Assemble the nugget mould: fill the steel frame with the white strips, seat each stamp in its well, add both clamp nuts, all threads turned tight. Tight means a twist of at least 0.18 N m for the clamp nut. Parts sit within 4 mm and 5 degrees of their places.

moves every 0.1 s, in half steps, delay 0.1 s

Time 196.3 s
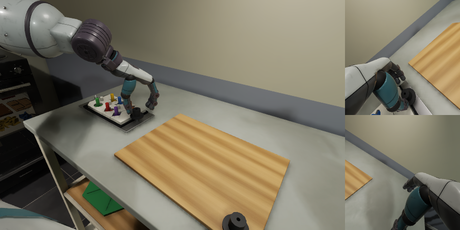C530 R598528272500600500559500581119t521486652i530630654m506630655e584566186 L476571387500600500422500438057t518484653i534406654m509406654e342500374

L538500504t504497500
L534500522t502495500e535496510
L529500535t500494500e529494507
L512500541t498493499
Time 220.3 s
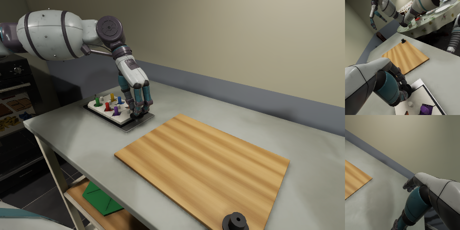C530 R598528272500600500559500580119t521486652i530630654m506630655e584566186 L472570385501600500423501564016t521461653i533425654m509424654e346522379

Lt500501500i500499500m500499500
hold
Li499499500m500499500
Lt500500499i500499500m500499500
Lt500502500i500497500m500497500
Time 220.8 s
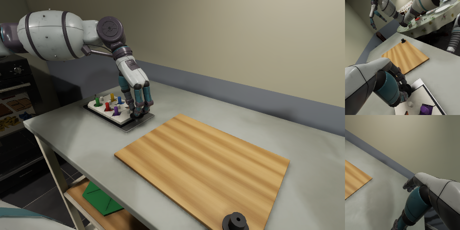C530 R598528272500600500559500580119t521486652i530630654m506630655e584566186 L472570385501600500423501564020t520463653i533423654m509422654e346522379

Lt500507500i500492500m500491500
Lt501511501i500488500m500487500
Lt501512500i500489500m500488500
Lt501509500i500491500m500492500
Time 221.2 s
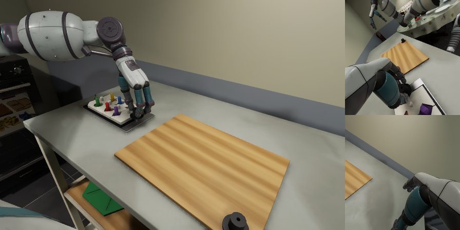C530 R598528272500600500559500580119t521486652i530630654m506630655e584566186 L471571385500600500423501564039t521472653i533412654m509411654e346522379

hold
Lt500504500
Lt500504501
Lt500505501
hold
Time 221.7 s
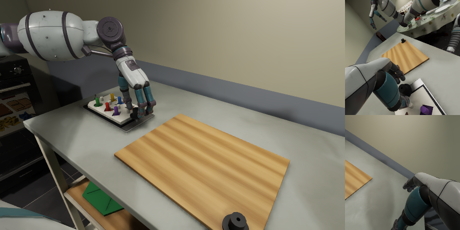C530 R598528272500600500559500580119t521486652i530630654m506630655e584566186 L472570385501600500423501564050t522476653i533406654m509406654e346522379

L500502502500498502500
L498502502500486500500t500505501
L498502502500472500500t500506501
L498500502500462500500e469482489
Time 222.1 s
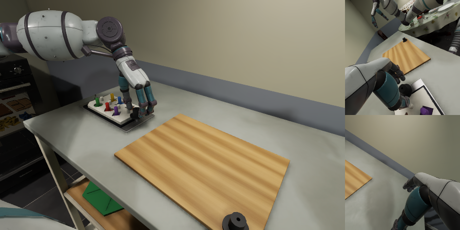C530 R598528272500600500559500580119t521486652i530630654m506630655e584566186 L472571385500600500417500556050t521476653i533406654m509406654e344521379

L498500502500460500500
L498502500500462498500t500506500
L498502500500462498500t500506500e471478487
L498502500500462498500
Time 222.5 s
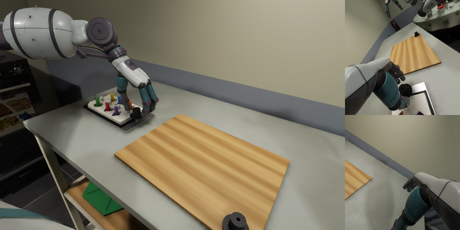C530 R598528272500600500559500581119t521486652i530630654m506630655e584566186 L472571385500600500405500532054t522480654i533406654m509406654e338517376

L498500502500460498500t500501500
L498500500500460498500t500497500e481472488
L500500498500462500500t500496500
L500500498502462500500
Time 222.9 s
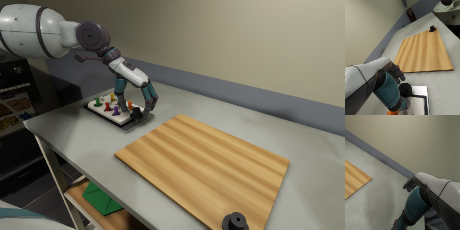C530 R598528272500600500559500581119t521486652i530630654m506630655e585566187 L471571385500600499400500504054t521480654i533406654m509406654e334511374

L500498500502462498500
L500498500500462498500e493464489
L500500500500462500500
L502498500502462500500
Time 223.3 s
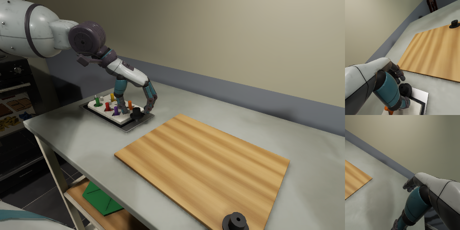C530 R598527272500600500559500581119t521486652i530630654m506630655e585566186 L471571385500600499403500477052t521479654i533406654m509406654e333504372

L504500500502462500500
L506500503500464500500
L508500505500462500500
L509498507502462500500e524478504
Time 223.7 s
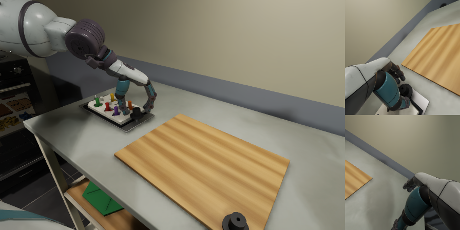C530 R598528272500600500559500580119t521486652i530630654m506630655e585566186 L472571386500600499412500452052t521479654i533406654m509406654e335501372

L511498509502464500500e530476505
L510498523502478500500
L509502535
L514502542
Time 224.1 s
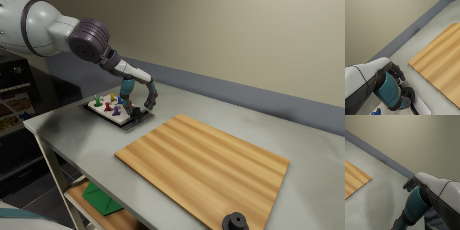C530 R598528272500600500559500580119t521486652i530630654m506630655e584566186 L474570390500600500422500438055t521482654i533406654m509406654e339499373

L522502536500500500500t500496499
L534500522t501494499
L542498506t503492499
L539498488t505493500e539488508
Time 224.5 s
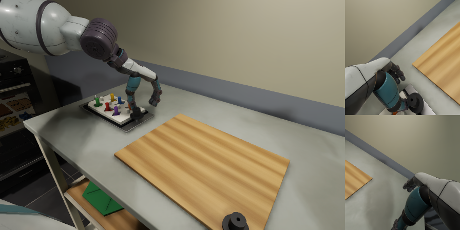C530 R598528272500600500559500581119t521486652i530630654m506630655e584566186 L480571396500600500422500438054t516480653i533406654m509406654e345500375

L531498473t508494500
L514500459t508499501
L494502457t507504501
L477502466t504507501
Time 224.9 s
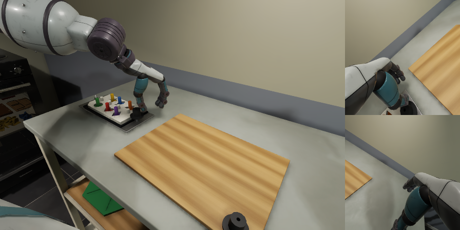C530 R598528272500600500559500580119t521486652i530630654m506630655e584566186 L483571389500600500422500438045t525471653i533406654m509406654e348498376

L466500478t500507501
L462500496t497508501
L465500511t496506500e465500488
L473500525t493505500
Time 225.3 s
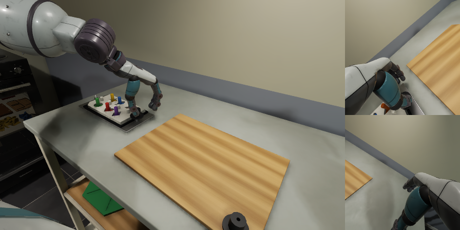C530 R598528272500600500559500580119t521486652i530630654m506630655e584566186 L477571387500600500422500437054t528480654i533406654m509406654e341498374

L486500535t492501500
L504502539t493497499
L521502534t496495499
L534500522t498493499
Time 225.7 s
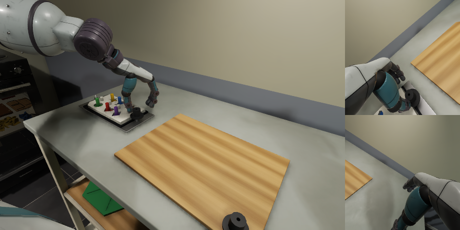C530 R598528272500600500559500581119t521486652i530630654m506630655e584566186 L476571394500600500422500437057t518483653i533406654m509406654e341499374

L540500506t501493500e537490510
L537498488t504494500e537488508
L529498473t507495501
L512502461t508499501
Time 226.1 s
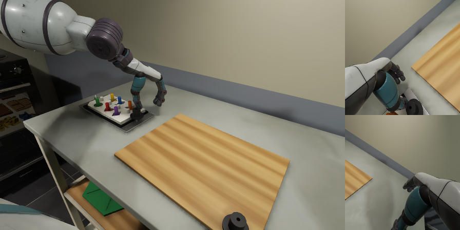C530 R598528272500600500559500580119t521486652i530630654m506630655e584566186 L483570394500600500422500438046t515473652i533406654m509406654e348498376

L496502459t508503501
L477502466t506508501
L464502474t503510501
L453502487t499512501e455498485
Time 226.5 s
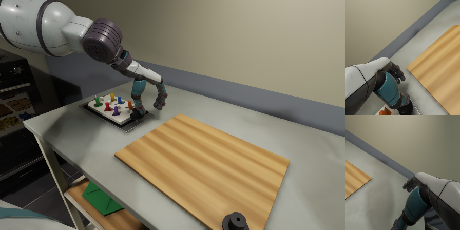C530 R598528272500600500559500580119t521486652i530630654m506630655e584566186 L481570387500600500422500438045t527472653i533406654m509406654e345498375

L450502497t496511501
L464500500t494507501
Lt496501500
Lt498497500
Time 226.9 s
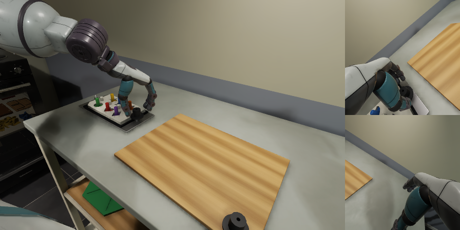C530 R598528272500600500559500581119t521486652i530630654m506630655e584566186 L473571386500600500422500438056t522482654i533406654m509406654e338498372

hold
Lt500497500
hold
L501500510
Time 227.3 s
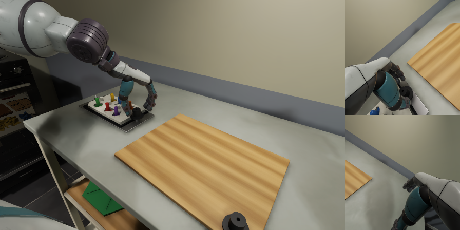C530 R598528272500600500559500581119t521486652i530630654m506630655e584566186 L473571386500600500422500438052t522479654i533406654m509406654e338498372

L507502531
L516504542
L522502540
L531500529t500495499e531494509
